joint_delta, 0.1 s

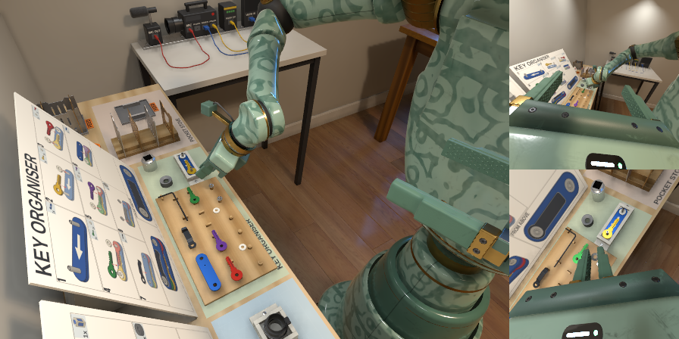R joints 56 64 -83 118 55 -103 -38, 441 -385 66, 44 -44 -78, -71 -70 0, 13. L joints 23 28 -20 143 -120 65 -42, 341 17 354, 21 -97 -7, -97 -20 -12, 110. Torso joints 366. Base. Camera 613 134 577, -37 -63 -69, -87 50 1

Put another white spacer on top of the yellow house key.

R491544501473461592438496
